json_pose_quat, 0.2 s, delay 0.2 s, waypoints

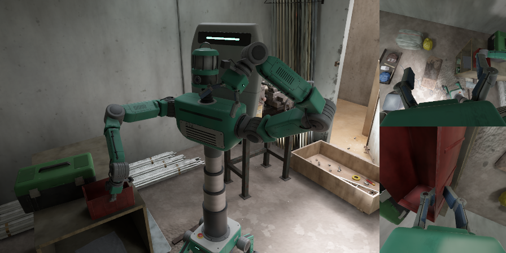R 580 -219 101, 11 -43 -90, 44 83 -34, 4. L 444 346 669, 70 -25 -67, -8 -96 28, 116. Base. Camera 1136 854 1007, -67 -61 -43, -65 76 -6
{"right": {"position": [0.580, -0.219, 0.101], "rotation": [0.104, 0.207, 0.951, -0.204], "gripper": 0.004}, "left": {"position": [0.444, 0.346, 0.669], "rotation": [0.146, 0.913, 0.017, 0.379], "gripper": 0.116}, "base": [0.000, 0.000, 0.000]}

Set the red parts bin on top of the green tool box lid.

{"right": {"position": [0.583, -0.212, 0.187], "rotation": [0.110, 0.206, 0.951, -0.203], "gripper": 0.000}, "left": {"position": [0.443, 0.346, 0.670], "rotation": [0.146, 0.913, 0.017, 0.380]}}
